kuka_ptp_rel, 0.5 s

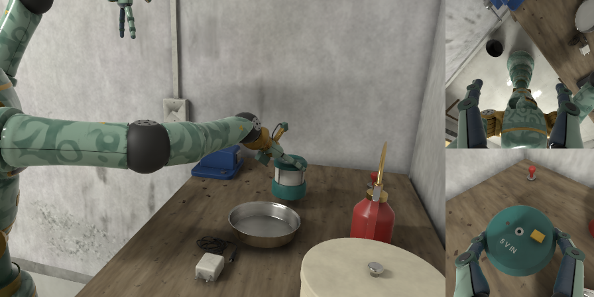R joints 90 31 -88 55 62 -39 122, 665 -200 110, 79 5 -61, 7 -100 0, 74, tips 0 -42 97, 0 42 97. L joints 157 10 -122 66 -29 105 -45, 357 34 401, 0 0 -100, 0 -100 0, 83, tips 0 50 96, 0 -49 97. Torso joints 368. Camera 129 -837 416, 46 83 -31, 88 -48 1

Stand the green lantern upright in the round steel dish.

R: PTP_REL {A1 0.64, A2 23.05, A3 1.86, A4 27.10, A5 6.32, A6 -1.09, A7 -7.75}
R: GRIP(58.7)
L: PTP_REL {A1 -0.10, A2 0.01, A3 -0.04, A4 0.06, A5 -0.04, A6 -0.11, A7 -0.02}
